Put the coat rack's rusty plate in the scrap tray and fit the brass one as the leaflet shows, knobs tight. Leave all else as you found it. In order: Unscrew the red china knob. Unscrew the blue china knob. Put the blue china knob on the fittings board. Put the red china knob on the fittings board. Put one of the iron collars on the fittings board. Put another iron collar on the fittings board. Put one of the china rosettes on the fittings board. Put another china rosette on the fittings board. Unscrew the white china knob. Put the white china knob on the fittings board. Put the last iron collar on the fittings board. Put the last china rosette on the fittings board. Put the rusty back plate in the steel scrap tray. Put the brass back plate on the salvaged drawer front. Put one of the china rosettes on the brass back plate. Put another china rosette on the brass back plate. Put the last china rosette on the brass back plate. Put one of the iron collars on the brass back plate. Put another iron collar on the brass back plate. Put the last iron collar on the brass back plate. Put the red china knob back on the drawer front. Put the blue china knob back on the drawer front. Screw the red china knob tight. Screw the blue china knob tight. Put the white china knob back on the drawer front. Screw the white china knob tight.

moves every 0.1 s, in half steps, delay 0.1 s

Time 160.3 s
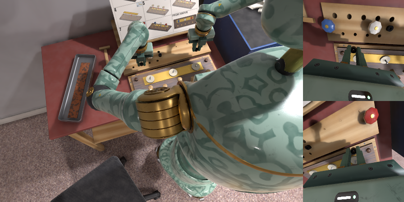C568 R554700395500600500599500511017e612603385 L486699376499600501599501511016e452654314

R498500424 L542504434
R499502445 L530506455
R500510471 L517510475
R499514489 L507514490
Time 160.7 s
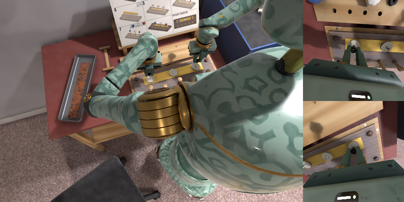C568 R553700380500600500599500511017e610601385 L495700364499600501599500511016e449655308

R501510497 L503510497
hold
hold
L500500500
R500500500
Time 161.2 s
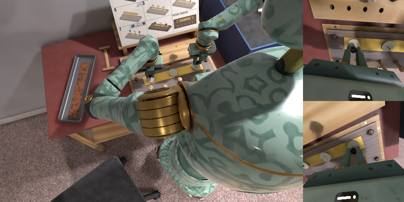C568 R553702380500600500599500512017e610602385 L495702363500600500599500511016e450656307

R498504501 L500502500
R499506498 L500506500
R499506498 L500506500
R500506500 L500506500
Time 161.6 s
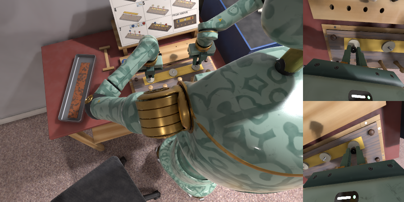C568 R553703380500600500599500511017e610603385 L495703363500600500599500511016e450656307

R500506500 L500506500
R500506500 L499506498e506508495
hold
hold
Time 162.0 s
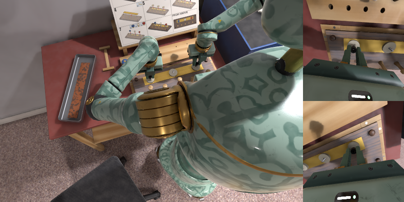C568 R553705380500600500599500511017e609604385 L495704363500600500599500511016e451657306

L500500500
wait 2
R500502500 L499502498
R500506500 L499506498
R500508500 L500508500
R500508500 L500510500
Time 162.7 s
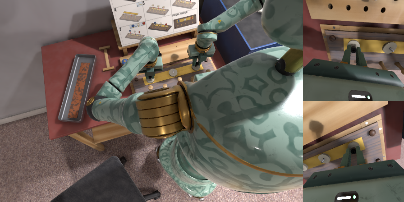C568 R553705380500600500599500511017e609605385 L495705363500600501599500511016e451658305

R500508500 L499510498
R500508500 L499508498
R500508500 L500508500
R502508499 L500508500
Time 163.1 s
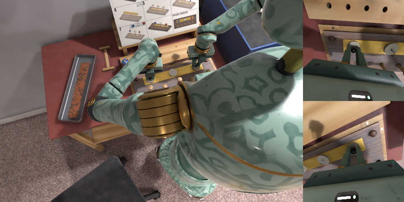C568 R553707380500600500599500512017e609606385 L495707363500600500599500511016e452659305

hold
hold
hold
R500500500500500500515 L499500498500500500516
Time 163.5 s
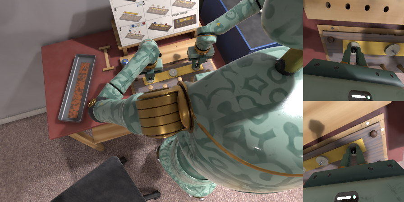C568 R553708380500600500599500512017e608607385 L495708363500600500599500511016e452659305

hold
hold
hold
hold
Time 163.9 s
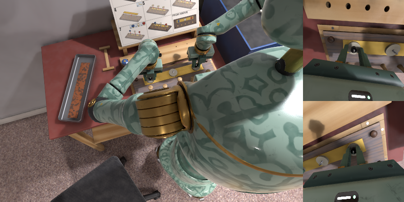C568 R553708380500600500599500512017e608607385 L495708363500600500599500511032e452659305

hold
hold
hold
R499490498 L502488499
R499474498 L502470499
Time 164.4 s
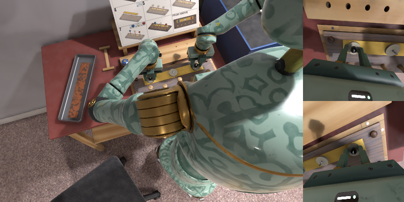C568 R553708380500600500599500512032e608607385 L495708363500600500599500511032e452659305

R502460499 L503460505
R503452501 L504464514
R507458510 L513476534
R516472521 L522490558500504500500
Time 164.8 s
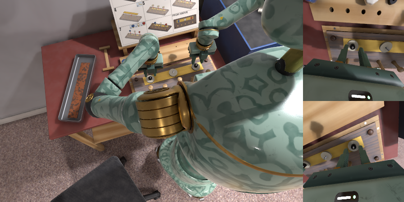C568 R553699380500600500599500512032e610602385 L496700365500600501599500511032e451656308

R526486538 L530500579e553510564
R538496555 L534504592500506500500e567510568
R548498566 L538506597500506500500e571504573
R555500572 L538504597501506502500e572494570
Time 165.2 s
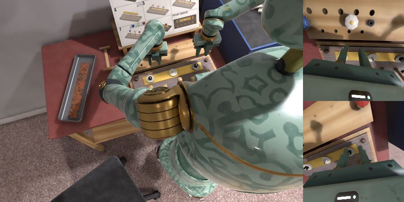C568 R560697389500600500599500512032e616599386 L502701383500600499600500507032e461657321

R554500574 L532502584503504501500
R550498571 L524502562
R542498558e530512499 L514502535502502499500
R533498542e526516499 L505500515
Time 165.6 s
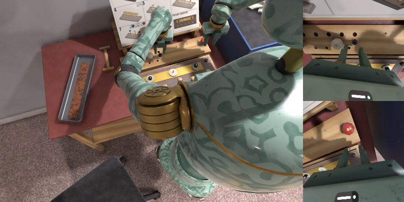C568 R571697405500600499599500512032e625599386 L508702399500600499600500505032e474655335

R521500526e515512500
R508500512 L500498500503500501500
hold
R499498498
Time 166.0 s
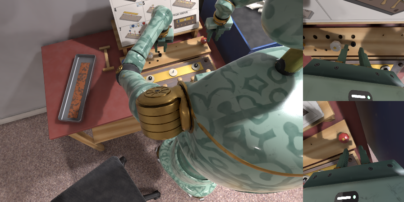C568 R574697410500600499599500512032e629602386 L509702400500600500600500504032e476654336

hold
L500510500
L500526500
L499536498
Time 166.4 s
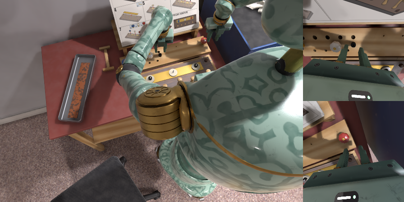C568 R574697410500600500599500512032e629601386 L508703400499600500600501504032e476655336

L499538498
L499532498
L500520500
L500510500
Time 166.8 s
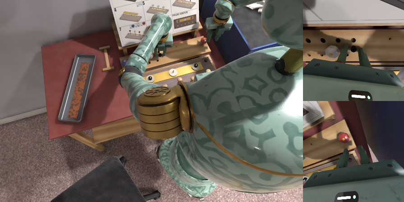C568 R574697410500600500599500512032e629601386 L508711400500600500600501505032e478657335

hold
hold
L501498497500500500468
hold
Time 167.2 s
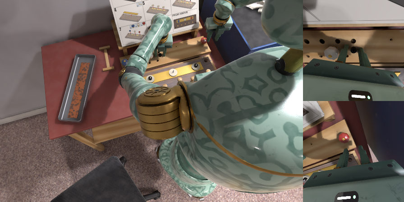C568 R574697410500600500599500512032e629601386 L508711400499600500600501504032e478657334

hold
hold
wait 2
L500480500
L500460500
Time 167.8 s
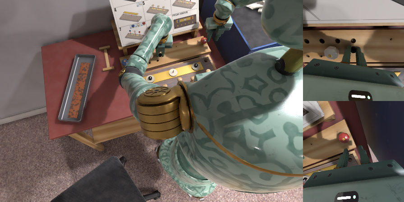C568 R574697410500600500599500512032e629601386 L508711400499600500600501504016e478657334

L501448497
L505448491
L513462476
L523480459
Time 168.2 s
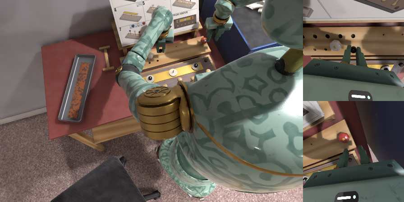C568 R574697410500600500599500512032e629601386 L509701399499600501600501504016e475655335

L533494437
L543500421e486522469
L548502412e488522468
L546502417e490516474
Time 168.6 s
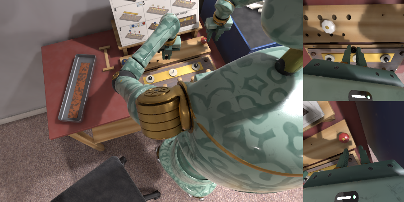C568 R574697410500600500599500512032e629601386 L517699385499600501600501504016e472658330

L535502433
L525504453
L514510474
L506516489
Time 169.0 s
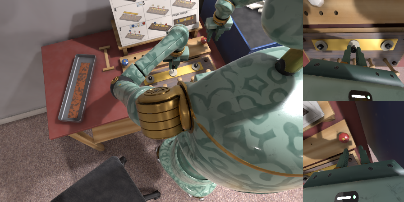C568 R574697410500600500599500512032e629601386 L524700372499600500600501504016e470660326

hold
hold
hold
L500504500
L500506500
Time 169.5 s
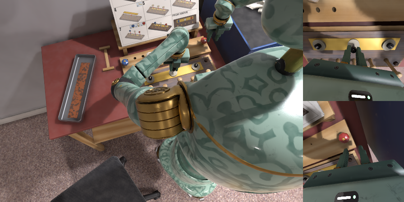C568 R574697410500600500599500512032e629601386 L524702372500600500600500504016e470661325

L500506500
L500506500
L502506499
L502506499
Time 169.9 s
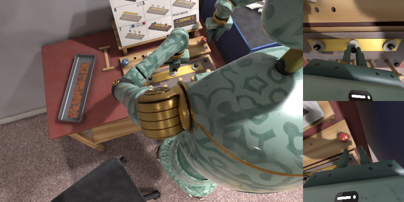C568 R574697410500600500599500512032e629601386 L524703372500600500600500504016e471662324

hold
hold
hold
L499502498
L499504498
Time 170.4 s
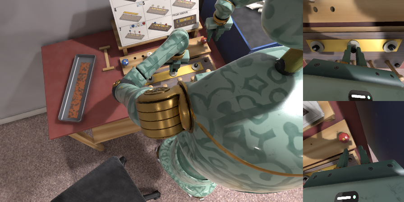C568 R574697410500600500599500512032e629601386 L524704372500600500600500504016e471662324

L500506500
L500508500
L500508500
L500508500
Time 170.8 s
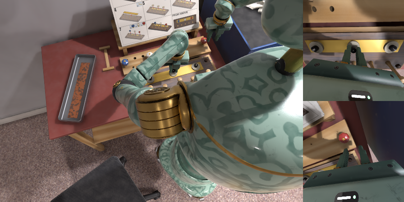C568 R574697410500600500599500512032e629601386 L524706372499600500600501504016e472663323

L500508500
L500508500
hold
L499502498
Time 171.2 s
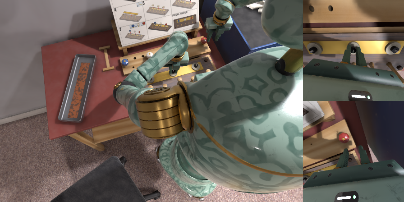C568 R574697410500600500599500512032e629601386 L524707372500600500600500504016e472664323

hold
hold
L500500500500500500516
hold
hold
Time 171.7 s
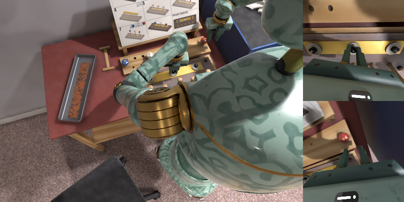C568 R574697410500600500599500512032e629601386 L524708372500600500600500504017e472664322

hold
R492500506500502500508 L501490497
R480504518 L501470497e497492508
R469506528500500500509 L494460501
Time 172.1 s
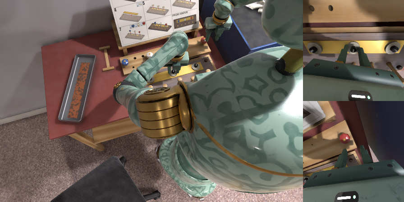C568 R573697411500600500599500511040e628602386 L524706372500600500600500504032e472664323

R467506533 L485462505
R474506525 L465472510500498500503
L440484514
L420494517500498500503e460490479
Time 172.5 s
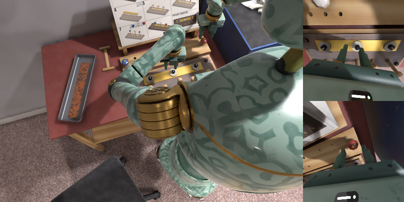C568 R567699417500600499599500511048e621606386 L518699373500600501600500505035e468660325

L404498522500496500500e459490473
L397498525500496500503e461488474
L395496526500496500500e463486477
L397498525500496500503e467484482
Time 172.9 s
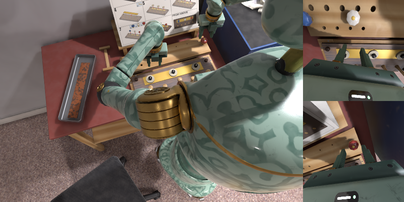C568 R567699417500600500599500511048e620606386 L498699378500600500600500507041e459657319

L397498525e473484484
L398496523501498502503e477484489
L400496522501496502500e479486492
L415496521e486488498
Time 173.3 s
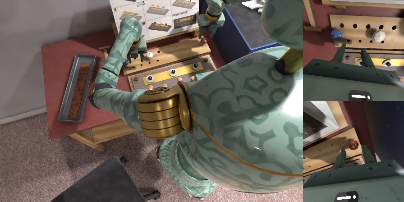C568 R567699417500600500599500511048e620606386 L478699383500600500600500509047e453654316

L434498515
R500498500 L460498509501498502500
L484498503
hold
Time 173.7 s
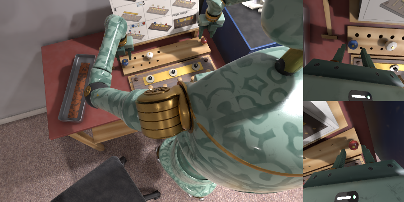C568 R567699417500600500599500511048e620606386 L463698386500600500599500511047e451652315

L502500499500500500500
hold
hold
R501516497 L500514500
R503532497 L500532500
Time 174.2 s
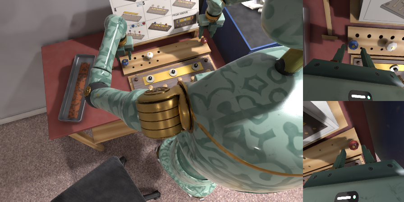C568 R567699417500600500599500511048e620606386 L463699387500600500599500511047e451652316

R503540497 L502540499
R500536500 L501536497
R500526500 L499526498
R500514500 L500514500
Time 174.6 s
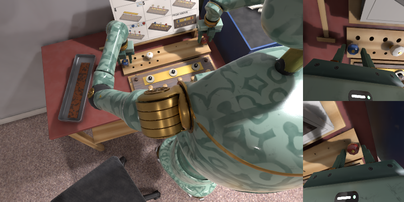C568 R567707416500600499599500511048e619611386 L463707386500600500599500511047e453654315

hold
hold
R502500499502500499460 L501500497500500500460
R502500499500500500460 L499500498500500500460
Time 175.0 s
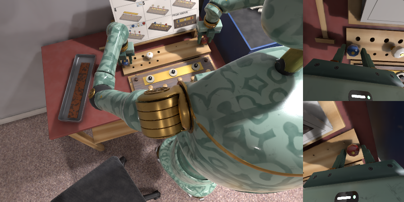C568 R567708416500600500599500511047e618613386 L463708387500600500599500511047e453655315

R499500498500500500466 L500498500500500500460
L500498500500500500490
L502498499500500500490
L501500497500500500490
hold
L500498500
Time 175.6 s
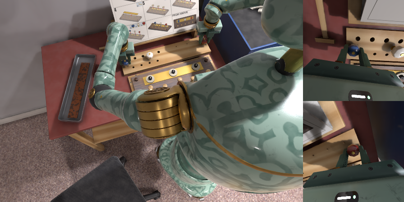C568 R567708416500600500599500511033e618613386 L463708386500600500599500512033e453655315

hold
hold
hold
R500482500 L500482500
R500462500 L500464500
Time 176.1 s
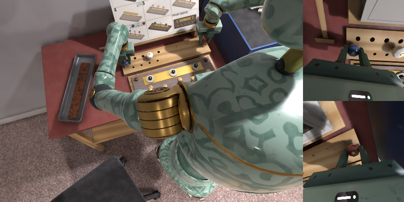C568 R567708416500600500599500511033e618613386 L463708386500600500599500512033e453655315

R501448497 L501450497
R498446490 L506446493
R492460477 L517460485
R487478462 L533478476
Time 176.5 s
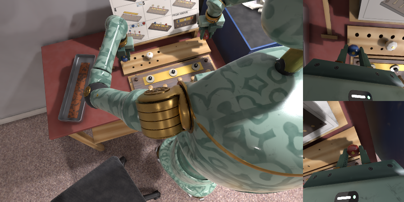C568 R567698415500600500599500511033e621606386 L464697386500600500599500511033e450652315

R479492439 L551492463
R470498419 L565498450e498512477
R465500410 L574500442
R466500408 L578502440
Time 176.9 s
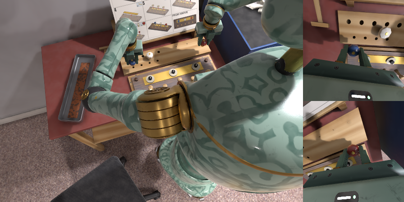C568 R562696401500600500599500511033e620602386 L476696377499600501599501512033e449652311

R467500409 L575502443
R471500417 L569502449
R476502434 L554502460
R484502455 L538504472
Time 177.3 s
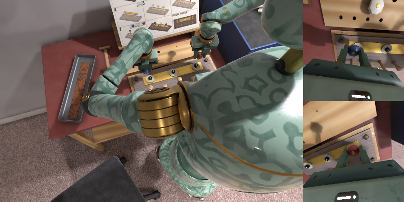C568 R555697383500600500599500511033e615600386 L491696366499600500599500511033e448654308

R492508477 L520508486
R497514493 L508512494e510514493
R499510498 L502510499
hold
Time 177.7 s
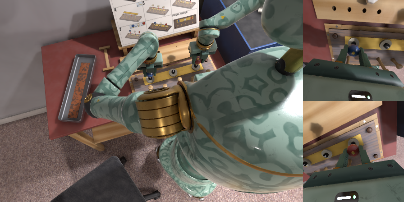C568 R553699379500600500599500511033e612602385 L495698363500600500599500511033e450655308

hold
hold
R500502500 L502502499
R500504500 L502504499
R499506498 L502506499
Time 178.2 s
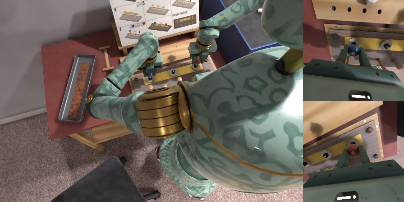C568 R553699379500600500599500511033e611602385 L495699363500600500599500512033e450656307

R501506497 L500506500
R502506499 L499506498
R500506500 L499504498
hold
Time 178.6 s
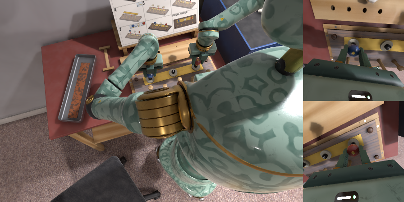C568 R553701378500600500599500511033e611603385 L495700363500600500599500512033e451657307

L500502500
hold
hold
R502502499 L499500498
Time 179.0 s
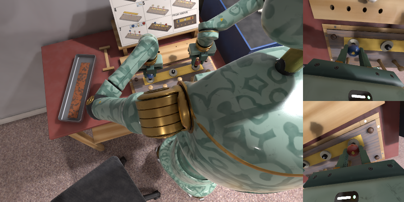C568 R553701378500600500599500511033e611604385 L495701363500600500599500512033e451657307

R502504499500506500500 L499502498501508502500
R502502499500542500500 L499502498501546502500
R502502499500582500500 L499502498500588500500e505508497
R503502501498600501500 L499502498500608500500
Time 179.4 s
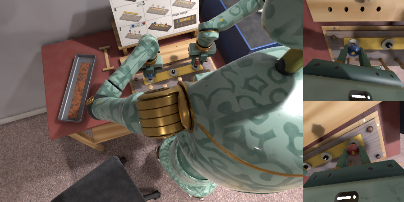C568 R553701378500600500600500499033e611604385 L495701363500600500600500498033e451657307

R503502501498604501500 L499502498500612500500
R504502500500604500500 L499502498500612500500e508510494
R506502499500604500500 L499502498500612500500
R506502499498606501500 L499502498500612500500
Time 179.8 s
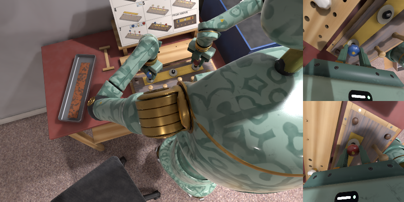C568 R553701379500600500572500431033e614609386 L495701363500600500567500426033e452659306

R506502499498606501500 L497502499500612500500e508508494
R507502497500606500500 L497502499499612498500
R507502497500604500500 L498502501499612498500
R509502496498604501500 L498502501499612498500e509510496
